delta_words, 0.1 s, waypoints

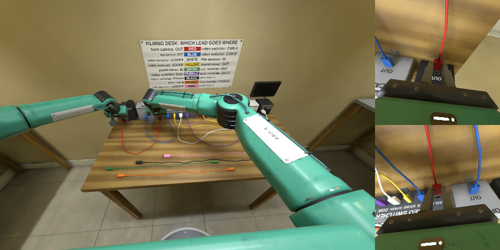R -173 504 607, -2 91 42, -100 1 -7, 20. L -392 506 593, -3 90 43, -100 0 -8, 20. Base. Head -4 43. Camera 562, 0 69 73, 100 0 0

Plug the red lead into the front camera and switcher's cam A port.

R down 1 away 1 cw 1 close 20 L away 1 tipaway 0 close 20 B500500500
